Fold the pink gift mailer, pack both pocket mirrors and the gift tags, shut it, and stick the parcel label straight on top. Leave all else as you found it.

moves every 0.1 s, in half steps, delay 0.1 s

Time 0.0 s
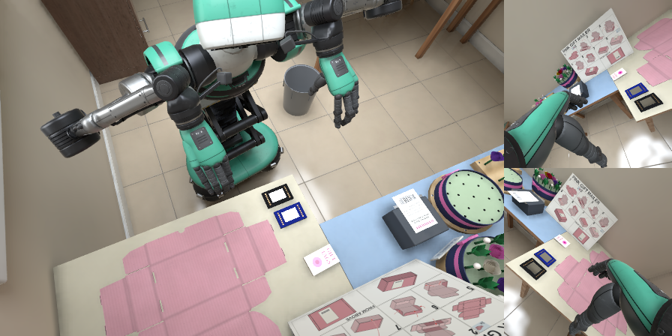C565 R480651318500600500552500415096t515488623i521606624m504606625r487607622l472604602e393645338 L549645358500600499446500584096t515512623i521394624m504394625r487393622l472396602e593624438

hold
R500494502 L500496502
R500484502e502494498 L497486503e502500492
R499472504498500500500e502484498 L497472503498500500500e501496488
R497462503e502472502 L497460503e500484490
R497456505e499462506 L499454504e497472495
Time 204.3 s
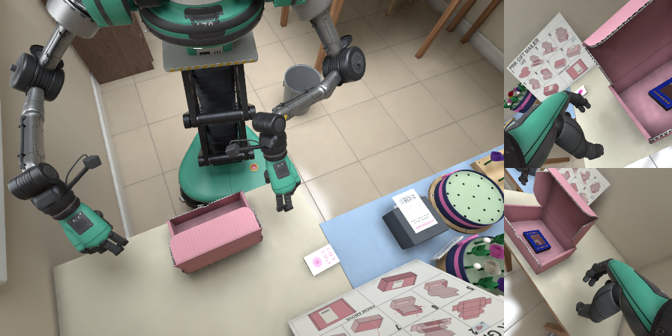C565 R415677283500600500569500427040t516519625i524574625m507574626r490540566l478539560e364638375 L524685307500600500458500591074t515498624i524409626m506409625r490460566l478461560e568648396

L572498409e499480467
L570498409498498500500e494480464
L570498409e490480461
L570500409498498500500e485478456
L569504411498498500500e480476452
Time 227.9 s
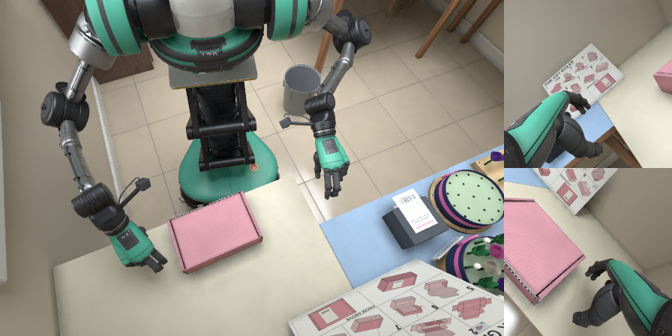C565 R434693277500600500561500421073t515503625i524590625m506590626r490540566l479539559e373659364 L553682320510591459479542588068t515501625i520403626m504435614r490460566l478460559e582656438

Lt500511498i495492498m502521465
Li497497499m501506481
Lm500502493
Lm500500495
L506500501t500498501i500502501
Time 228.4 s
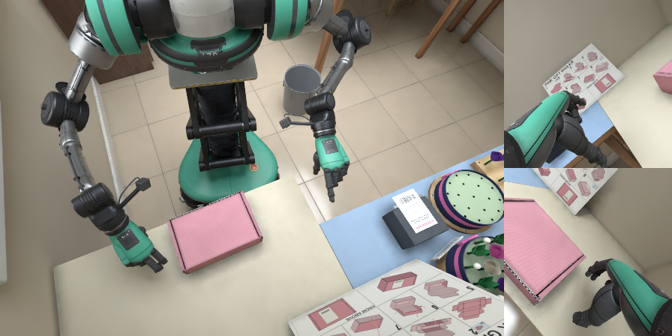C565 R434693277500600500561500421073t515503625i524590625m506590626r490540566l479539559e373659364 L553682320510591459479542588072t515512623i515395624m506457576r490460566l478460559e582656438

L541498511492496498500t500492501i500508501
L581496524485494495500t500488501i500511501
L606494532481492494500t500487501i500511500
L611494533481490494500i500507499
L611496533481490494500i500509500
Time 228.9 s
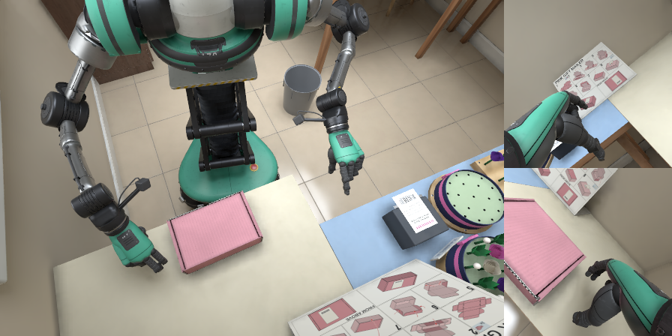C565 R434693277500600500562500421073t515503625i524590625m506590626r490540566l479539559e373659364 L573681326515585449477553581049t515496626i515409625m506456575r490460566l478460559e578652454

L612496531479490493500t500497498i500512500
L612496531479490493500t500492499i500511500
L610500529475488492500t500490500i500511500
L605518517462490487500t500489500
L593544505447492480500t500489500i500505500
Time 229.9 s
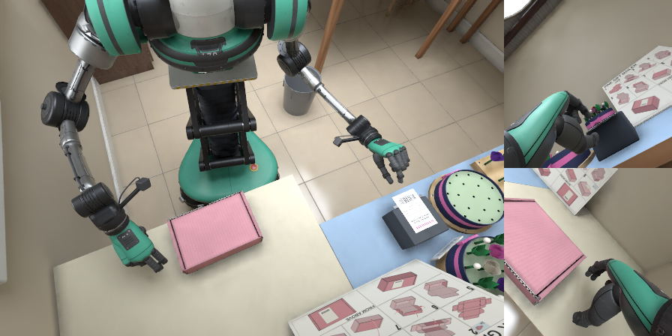C565 R434694276500600500561500421073t515503625i524590625m506590626r490540566l479539559e373659364 L610695328536531412488595529019t516478624i515432625m506457574r489460566l478460559e539684437

Lt500498500i500499500m500499500r501500500l501501500
Lt500502501
Lr500500501
hold
hold
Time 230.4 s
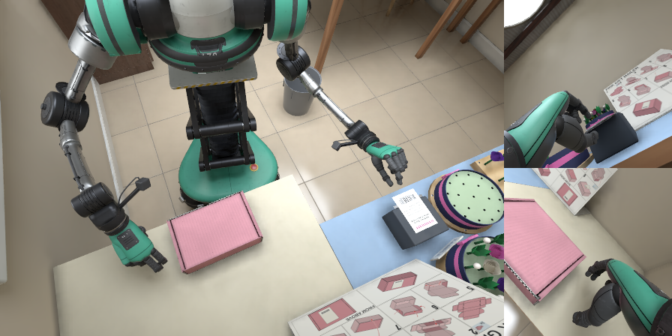C565 R434694277500600500561500421073t515503625i524590625m506590626r490540566l479539559e373659364 L610695328536531412488595529018t515476625i515431625m506456574r490460566l479461559e539684437

L502498500
hold
hold
hold
L505500487
L512502472
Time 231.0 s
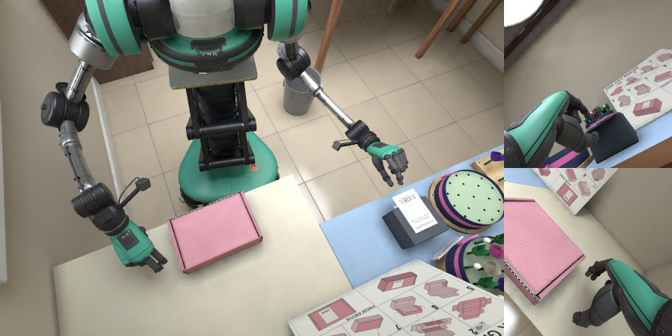C565 R434694277500600500562500421073t515503625i524590625m506590626r490540566l479539559e373659364 L611695327536531412488595529018t515476625i515431625m506456574r490460566l479461559e539684437

L516500465
L516502467
L515502469
L513500470
L508498481
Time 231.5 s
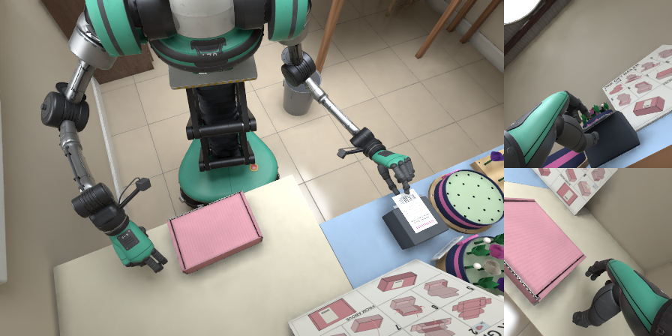C565 R434694277500600500562500421073t515503625i524590625m506590626r490540566l479539559e373659364 L615696319536531412488595528018t515476625i515431625m506456574r490460566l479461559e544684428

hold
L500500500
hold
Lt500495500i500502500
Lt500493500i500505500
Lt500493500
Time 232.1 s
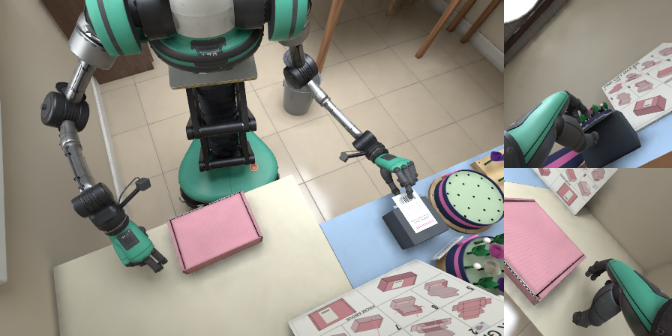C565 R434694277500600500561500421073t515503625i524590625m506590626r490540566l479539559e373659364 L615696317536531412488595529015t515474625i516432625m506456574r490460566l479461559e545684428

Lt500494500i500505500
Lt500495500i500505500
Lt500495500i500505500
Lt499495500i500505500
Lt499495500i500505500
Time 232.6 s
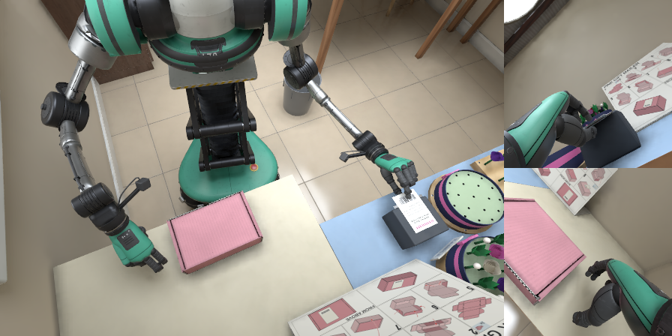C565 R434694277500600500561500421073t515503625i524590625m506590626r490540566l479539559e373659364 L615696317536531412488595529001t515464625i516441626m506456574r490460566l479461559e545684428

Lt500494500i501505500
Lt500494500i501506500
Li500506500
Lt500495498i500504498
Lt501490496i502508496m500500498r500499498l500499498
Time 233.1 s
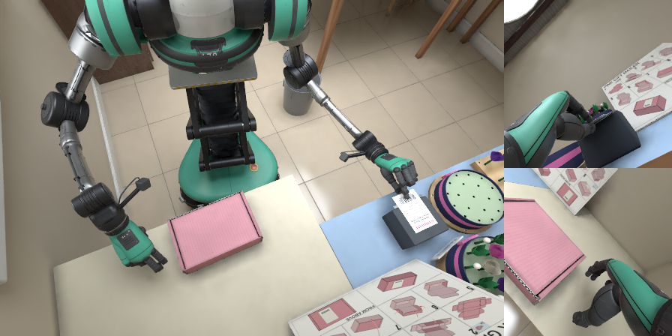C565 R434693277500600500562500421073t515503625i524590625m506590626r490540566l479539559e373659364 L615695317536531412488595528000t515459626i516445626m506456574r490460566l479461559e545684428

Lt502485494i502511495m500500497r500500497l500500497
Li502512494m500500497r500500497l501500497
L500492502t501488495m500500497r500500497l501500497
L499484506m500500497r500500497
L496478509m500500497r500500497l500500498
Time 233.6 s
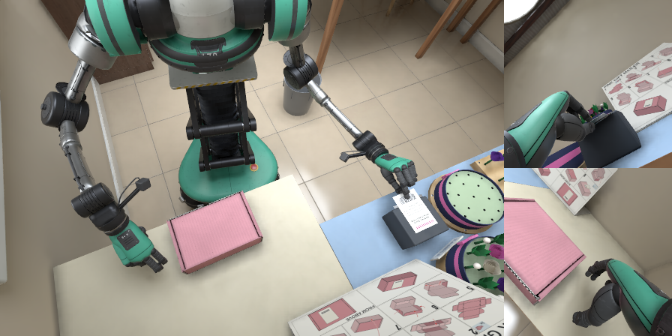C565 R434694277500600500561500421073t515503625i524590625m506590626r490540566l479539559e373659364 L615694317536531412488595529000t515457624i516446625m506456570r490460561l479461555e545684428

L495472513m500500497r500500497l500500498
L495466511m500500497l500499498
L495462511
L493456513m500500497r500499498l500499499
L492450517
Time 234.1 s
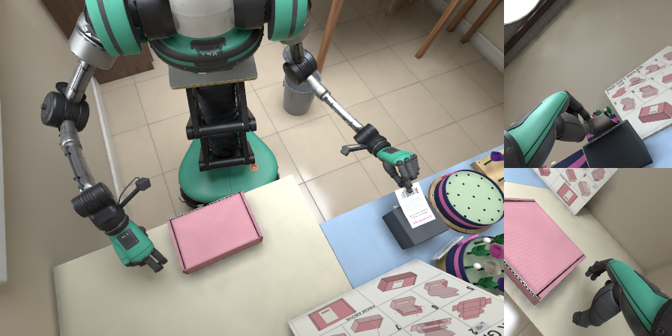C565 R434694277500600500562500421073t515503625i524590625m506590626r490540566l479539559e373659364 L614685320536531412488595529000t515456624i516446625m506456566r490460558l479460552e544683434

L492444519
L492446517m500499498r499499499l500499499
L495466511
hold
Lr500498499
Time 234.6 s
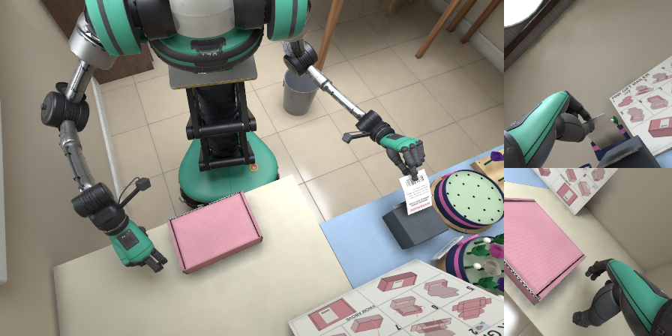C565 R434693277500600500561500421073t515503625i524590625m506590626r490540566l479539559e373659364 L613675324536531412488595529000t515456624i516446625m506454563r490459556l478458551e545681440

hold
hold
Le511494507
Le523486515
Le531482519
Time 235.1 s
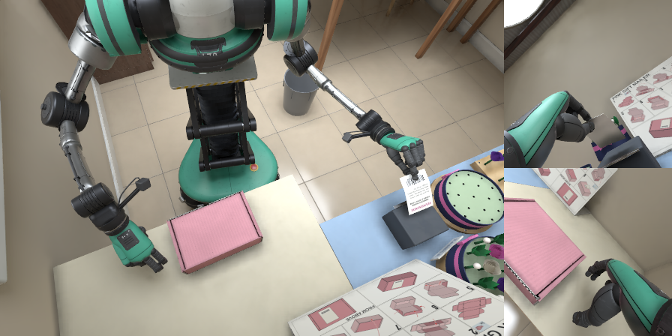C565 R434693277500600500561500421073t515503625i524590625m506590626r490540566l479539559e373659364 L613675324536531412488595528000t515456624i516446625m506454563r490457556l478458551e547680442

Le531482519
Le531482517
Le531480517
Le531478515
Le533476516
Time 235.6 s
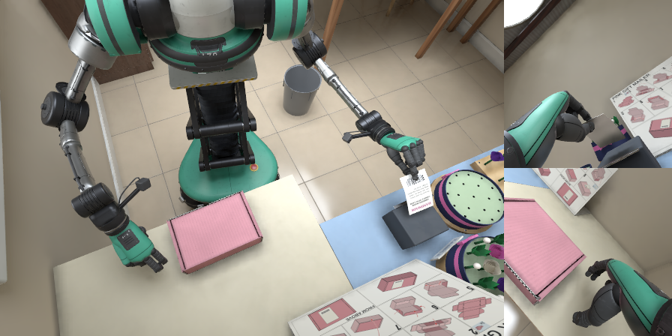C565 R434693277500600500561500421073t515503625i524590625m506590626r490540566l479539559e373659364 L613675324536531412489595528000t515456624i516446625m506454563r490457556l478458551e555675446

L502500500e536474514
Le538472515
Le540468513
Le542464512
Le547458509
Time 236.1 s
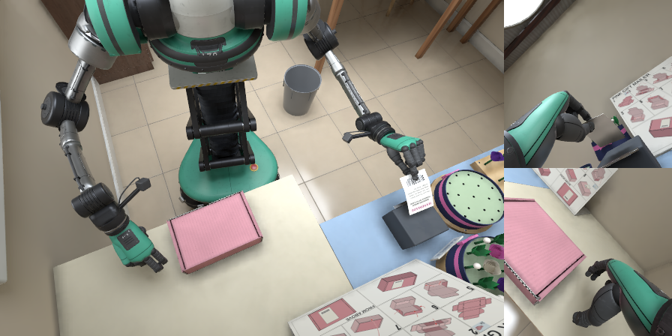C565 R434694277500600500562500421073t515503625i524590625m506590626r490540566l479539559e373659364 L613675324536531412489595529000t515456624i516446625m506454563r490457556l478458551e565667450

L500500500502498500500e550454505
Le553448502
Lt502490497e554442496
L500500500e556438488
L502502502e557432482
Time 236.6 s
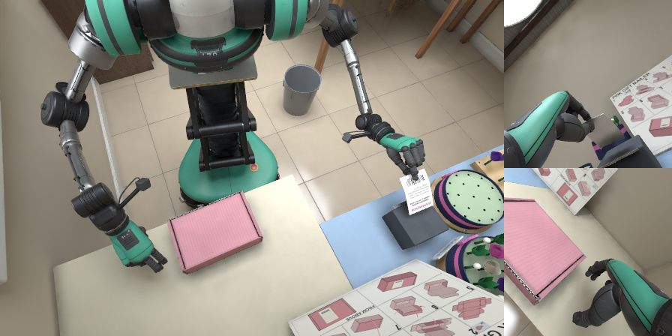C565 R434693277500600500561500421073t515503625i524590625m506590626r490540566l479539559e373659364 L613675324536531412489595529000t515456624i516446625m506454563r490457556l478458551e579653450

Le555430473
Le553426465
Le548426458
R500500500 Le542428450
Le535432444
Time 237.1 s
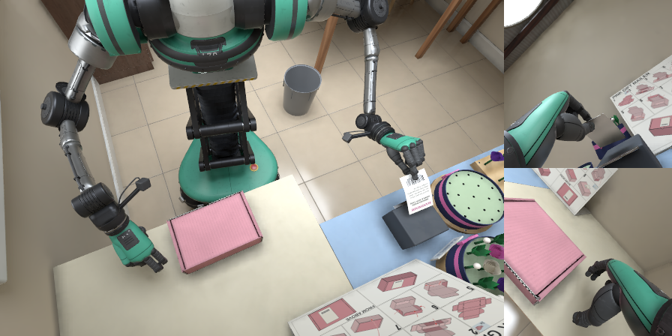C565 R434694277500600500562500421073t515503625i524590625m506590626r490540566l479539559e373659364 L613676324536531412489595529000t515456624i516446625m506454563r490457556l478458551e592635440

Rt500503500i500495500m500496500 L484498498e522452458
Rt500509500i500489500m500490500 L441498497500498502500
Rt500511500i500487500m500488500 L401496494499498504500
Rt500510500i500488500m500488500 L384496495
R503490495t500510500i500488500m500488500 L384492495499502504500
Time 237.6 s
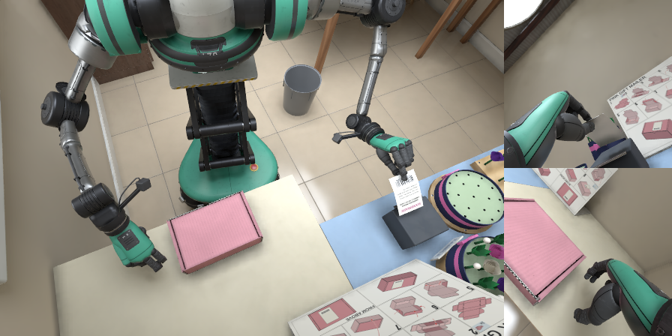C565 R434694277500600500562500421052t515512625i524578625m506580626r490540566l479539559e373659364 L599675323536531412487595528000t515456624i516446625m506454563r490457556l478458551e593635438

R517468479t500509500i500488500m500487500 L385492493
R528448465500498500500t500510500i500488500m500487500 L385494493499502504500e468570507
R532438460t500511500i500495500m500494500 L385496493e461576501
R526448467t500512500i500495500m500494500 L384496495498500502500e453578498
R514468483t501506498i500496499m500495498 L382492494498500502500e446578494
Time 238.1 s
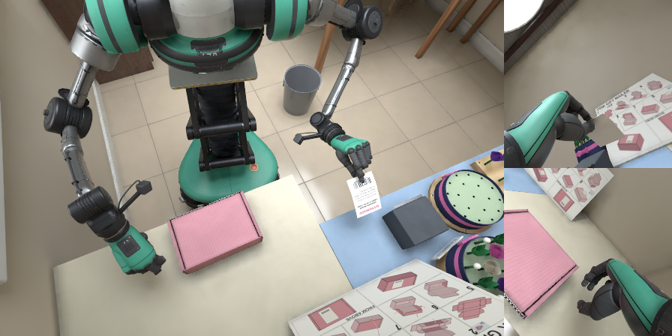C565 R440683270500600500562500422021t515527625i524563625m506563626r490540566l479539559e380656354 L569674321536532412484595528000t515456624i516446625m506454563r490457556l478458551e583654440

Rt500501500i500499500m500498500 L382492494497502503500e441576489
Rt500501500i499500500m500499500 L382494494e436574486
Rt501513497i499495499m500494498r500500499l500500499 L383494492499502504500e431570480
Rt500501500i500499500m500499500r499500500l500500501 L385494493
Rt500503500i500499500m500499500r499500500l500500501 L385496493498502502500
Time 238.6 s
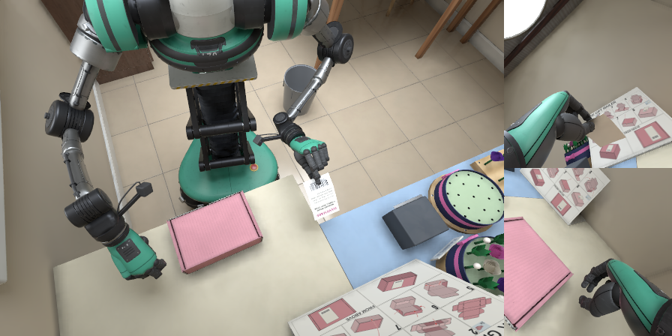C565 R441681269500600500562500422003t516538623i523557625m506556624r490540565l479539559e380656354 L536673318535532412481595526000t515456624i516446625m506454563r490457556l478458551e566673436

R500500500t499496502i501502501m500504501r500500501 L384496495498502502500
L382494494497502503500
Rt500498500 L383494492e415540467
L385496493500500502500e416532463
L387496493499500504500e416524463
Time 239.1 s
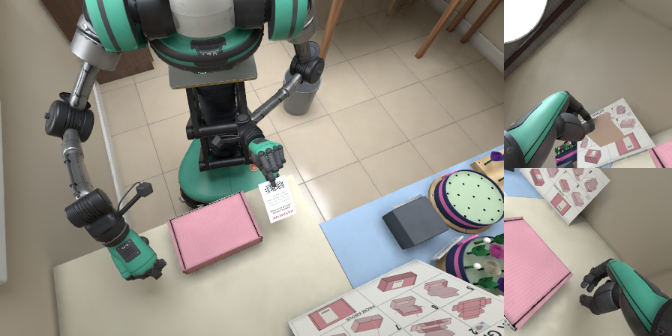C565 R441681269500600500562500422010t515534624i524560626m506560625r490540566l479539560e380656354 L506672316535531412480595525000t515456624i516446625m506454563r490457556l478458551e544684427

L384494495e419518457
L384496495500502502500e419512457
L385496493500502502500e415506460
L386496489499502504500e410498461
L395500483e424492444
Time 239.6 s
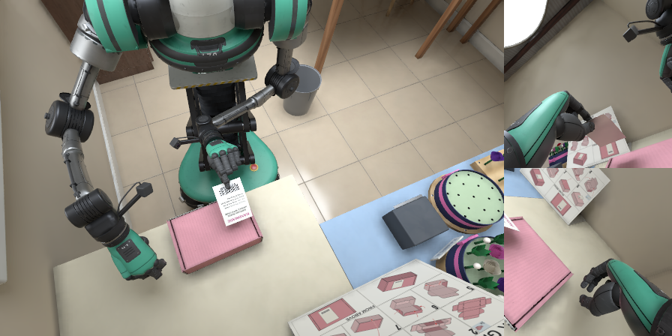C565 R441681269500600500562500422011t515534624i524560626m506560625r490540566l479539560e380656354 L476670314534531411477594524000t515456624i516446625m506454563r490457556l478458551e521687416

L415510467500500502500e447484425
L446522449500500502500e472480414
L488528436e500480418
L513528441e518486436
L516516467e516492467
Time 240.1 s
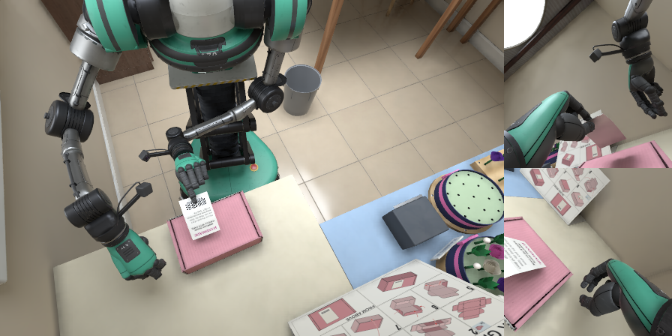C565 R441681269500600500562500422011t515534624i524560626m506560625r490540566l479539560e380656354 L465675302534530411476594523000t515456624i516446625m506454563r490457556l478458551e515682396

hold
L500498500
hold
L500504498
L500512492503498497500e496496489
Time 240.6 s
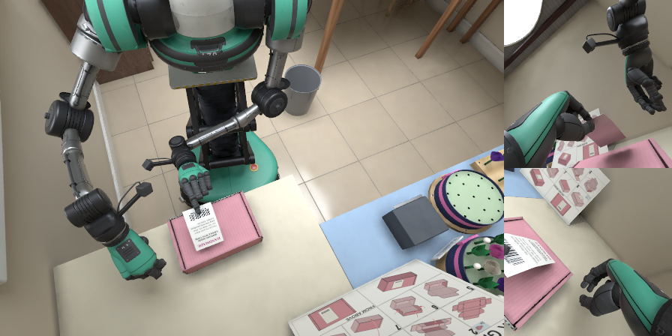C565 R441681269500600500562500422011t515534624i524560626m506560625r490540566l479539560e380656354 L466676300534531411476594523000t515456624i516446625m506454563r490457556l478458551e516682395

L501518486503496495500e496492481
L500518490e497492479
L499520496e499494485
L500520500e501496488
L500518502500500500500e501496488
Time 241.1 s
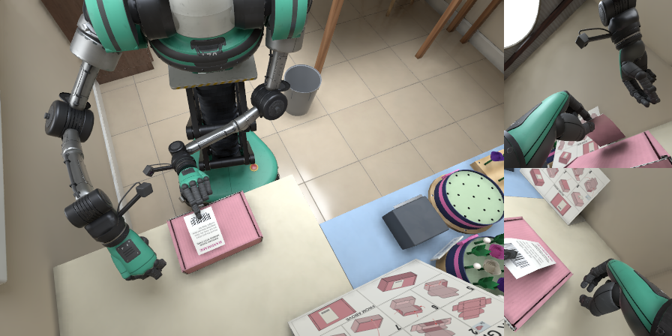C565 R441681269500600500562500422011t515534624i524560626m506560625r490540566l479539560e380656354 L466682297536531412478594524000t515456624i516446625m506454563r490457556l478458551e516680391

L499518504498498500500e500496490
L496518507497498497500e498496489
L496520509495500497500e496494491
L496520509493500496500e496494491
L496520507493498496500e490492490
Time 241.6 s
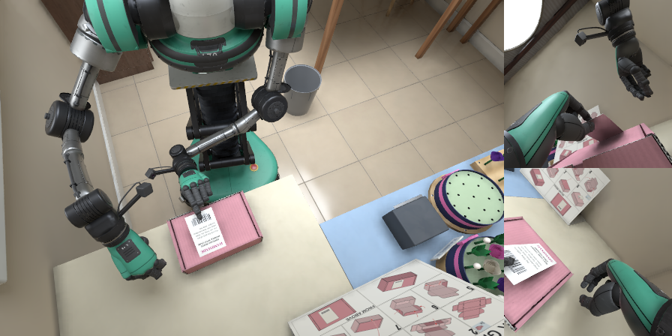C565 R441681269500600500562500422011t515534624i524560626m506560625r490540566l479539560e380656354 L466686299537527411479596521000t515456624i516446625m506454563r490457556l478458551e515679388

L496522507491498496500e486494489
L496520507489498495500e484492488
L499516506489498495500e484492490
hold
hold
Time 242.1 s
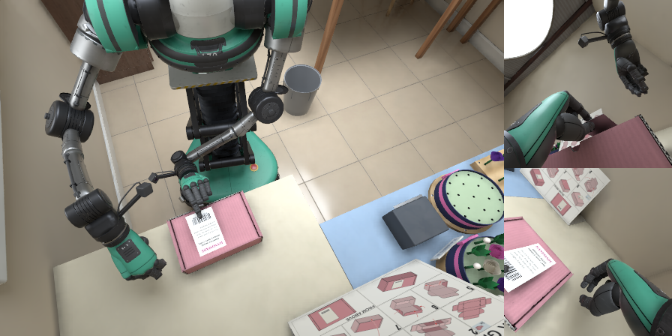C565 R441681269500600500562500422011t515534624i524560626m506560625r490540566l479539560e380656354 L465691300539517410483598511000t515456624i516446625m506454563r490457556l478458551e512677386

hold
hold
hold
R540504513503480505500 Lt502486494i503516493m500501500
R583510525504460509500 Lt504475488i506527486m500501501r500500501l500500501
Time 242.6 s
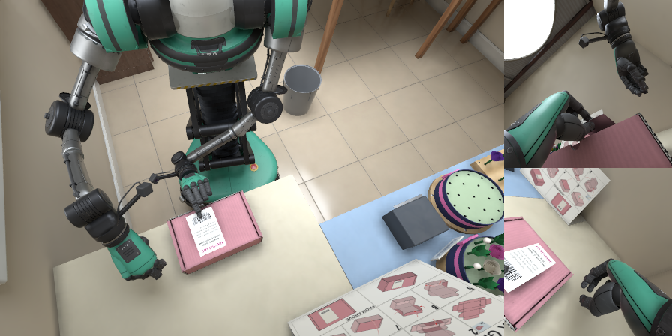C565 R443682270499600501566502425011t515534624i524560626m506560625r490540566l479539560e382656353 L465691300539518410483598512000t515456624i516446625m506455563r490457556l478458551e512677386

R606512532506450510500 L500500500t506467481i508535478
R604512531508450510500 Lt506467481
R604512531508450510500 Lm500500499r500500499l500500499
R596516530506452510500 Li508535478
R567528521503466505500
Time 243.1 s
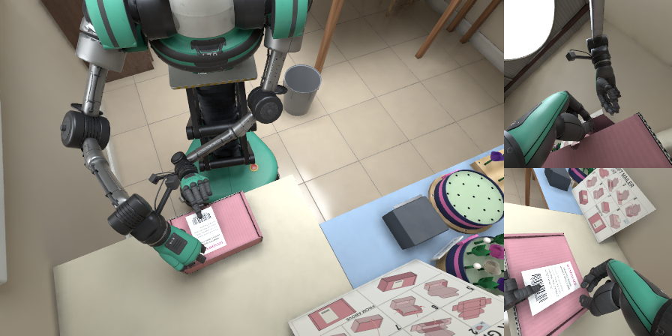C565 R469685278488599505591513461011t515534624i524560626m506560625r490540566l479539560e399654343 L465691300539518410483598512000t515455623i516447625m506455563r490457556l478458551e512677386

R534538512502482502500
R511538505
R503530503
R500528500
R500522500
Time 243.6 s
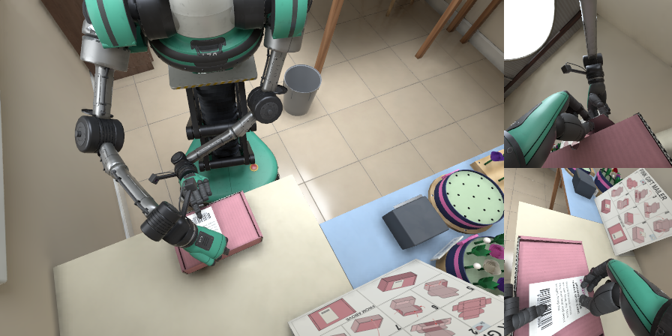C565 R475693280487599504594513468009t515534624i523557625m506559625r490540566l479539560e403656344 L465691300539518410483598512000t515455624i517447625m506455563r490457556l478458551e512677386

R495510503i500503501 L500504498
R490494508i501505501 L501508496
R485488523i501505501 L501508496
R482486535i501504501
R486494534i500500501
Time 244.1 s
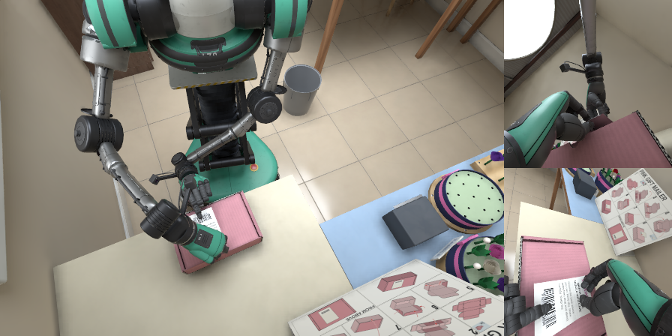C565 R473692283487599504594514468011t515534624i524560625m506560625r490540566l479539560e399658346 L465691300539518410483598512000t515455623i516447625m506455563r490457556l478458551e511677386

R490504524i500499500
R495516511
R497522503
R498530502i500499500
R496532499
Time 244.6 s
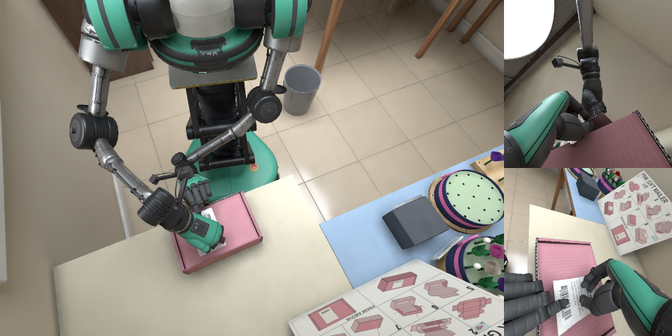C565 R471693287488599504594513468010t515534624i524558625m506560625r490540566l479539560e396659348 L465692300539518410482598512000t515455623i516447625m506455563r490457556l478458551e511677386

R496532501i500502501
R494532501i500504502
hold
Rt501506499i500502501m500499500r500500498l500500499
Rt501509497i500501500m500498499r500500497l501500497 Lt504474487i506528485
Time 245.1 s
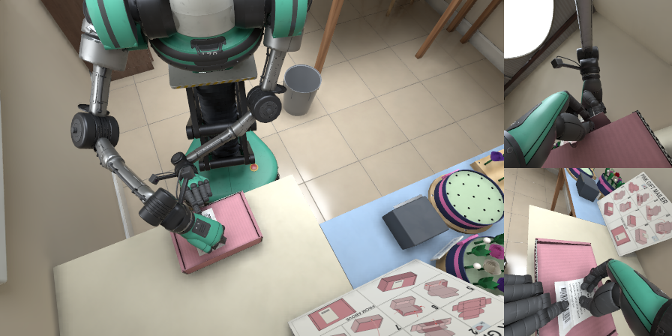C565 R472693287488599504594512468010t515532624i523555624m506558624r490540566l478539560e397659348 L465692300539519410482597513000t515455624i516447625m506455563r490457556l478458551e511677386

Rt501509498r500500497 Lt501491497i502510496
Ri500501501m500499500r500500497l501500497 Lt500501500i500499500
Rt501506499i500500501m500499500r500500497 Lt500501500
Rm500499500r500500497l500500498 Lt500502499i500499499
Rt501502499i500502501r500500497l500500498 Lt500502499i500499499
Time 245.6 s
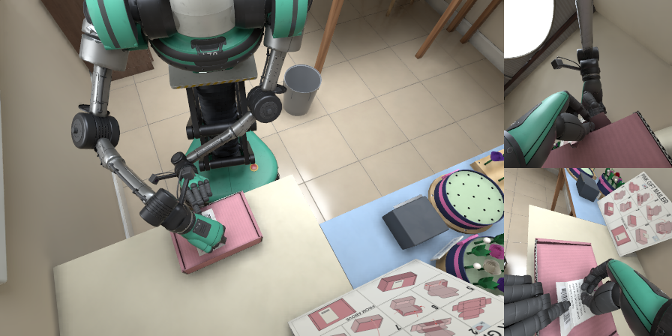C565 R472694287488599504594512468000t515541623i523554623m506556623r490540562l479539556e397659348 L465691300539519410482597513000t515457624i516444626m506455563r490457556l478458551e511677386

Rt500499500i500503502m500501501l500501498 Lt499507499i499496499m500500502r500501501l500501501
Rt500497501i501504502m500502501r500501498 Lt499516500i498488500r500501502
Rt500496501r500502500 Lt499522499i498485500m500501507r500502506l501502505
Rt500496501i501505502m500503501r500501501l500500501 Lt499524500i499492501m500501504r500501504l501501504
Rm500503502r500500502l500499502 Lt499525500m500502505
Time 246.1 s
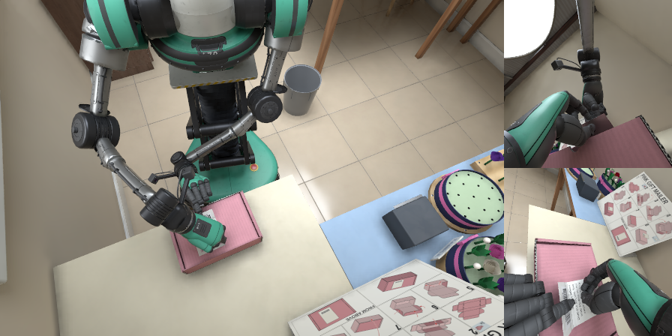C565 R472694287488599503594512468000t516540622i523553623m506555623r490541559l479540554e397659348 L465689300539519410481597512006t515463622i515429625m506456568r490459561l478461555e512677386

Rr500500503l500499503 Lt499526500m500501504r500502503l501501503
Rt500497501 Lt499528501r500502503
Rt500498501 Lt499529501i500501500m500500502r500501503
Lt499530501m500499502l500500502
Rr500500499l501500499 Lt500530502r500499501
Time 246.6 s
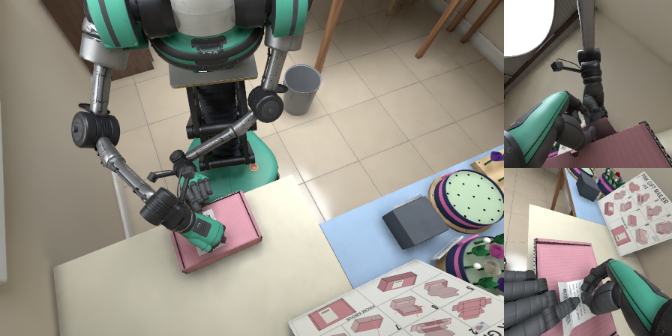C565 R472694287488599503594512468000t515540623i523553623m506555623r490541562l478539557e397659348 L465688300539520410480597513008t515466621i515430626m507458572r490461564l479462558e512677386

Rt500497501 L500530498497500493500t500531502r500499501
Lt500532502m500499501r500499501
Rt500496501r500500501l500500501
Rm500503502 L500528500501500496500t500533502r500500501
L499528506503500497500t500534502
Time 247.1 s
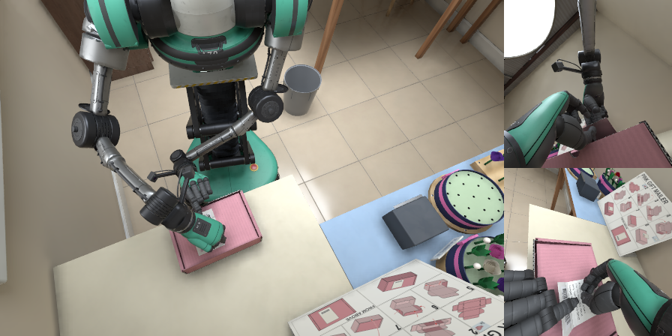C565 R472694287488599503594512468000t515540623i523554623m506556623r491541562l479539556e397660348 L465688301538519410480597513009t516467622i515430626m507456574r490460566l479461559e512677386

Rr499500501l500500501 L496526509505500497500
Rt500497501 L493526513505500497500t499534501
Rt500498501 L491524514504502499500t499533500
Rr500500499l500500499 L489524520504502499500
L486524526
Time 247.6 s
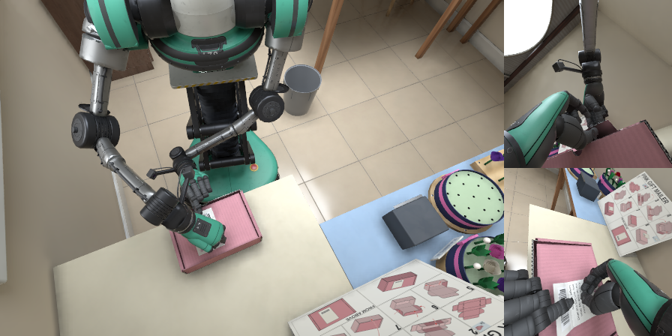C565 R472694287488599503594513468000t516539623i523553623m506555623r490541563l478539557e397659348 L464689303538523410479596516011t518469624i515430626m507456574r490460566l479461559e513678388

L485524529505500497500t497533500
Rt500497501 L488524528
R490528498503500503500 L490520524
Rt500496501r500500501l501500501 L488518528t494530501
L486508526t496506500e494500507
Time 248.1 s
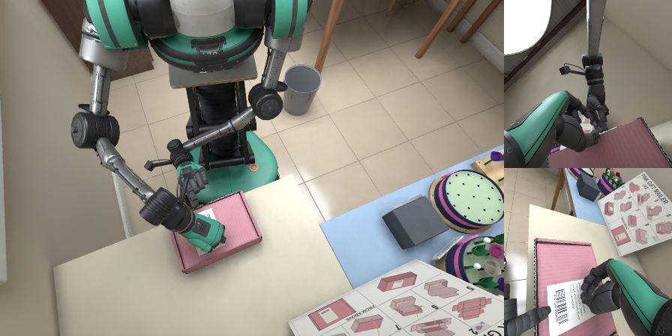C565 R472694287488599503594512468000t516540623i523554623m506556623r490541562l478539556e397660348 L461692311538525411479596518035t516493625i515430626m507456574r490460566l479461559e512680392

L490502516t499482501
Lt501478500
Rt500497501
Lt501493499
hold
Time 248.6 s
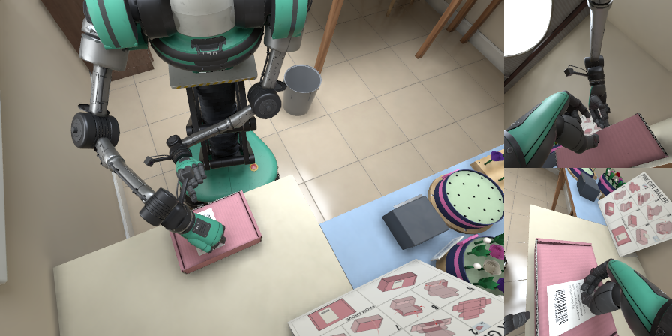C565 R472694287488599504594512468000t516539623i523554623m506555623r490541563l479539557e397659348 L459692314538524411480596518018t515476624i515430626m507456574r490460566l479461559e512680392

hold
Rl500500499 L497504495
hold
hold
hold
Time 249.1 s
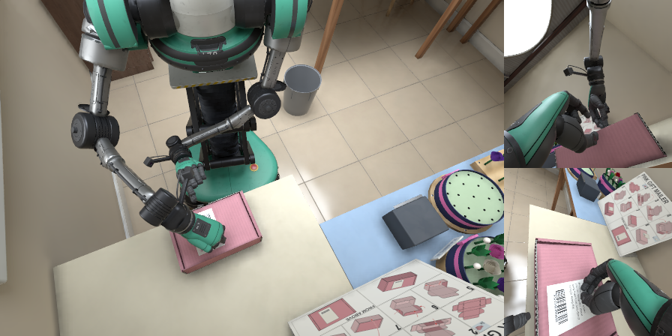C565 R472694287488599504594512468000t516539623i523554623m506555623r490541563l479539557e397659348 L459692313538524411480596518018t515476624i515430626m507456574r490460566l479461559e511680392

R490512498496524491500 L503518505509502496500
R490498500492546482500 L508532510516504491500
R488490516492542482500 L510538512519506490500
R487488532494524488500 L510532508516504493500
R485488542497510495500t499497501i500502501m500501500r500500502l500499502 L511528498511502496500
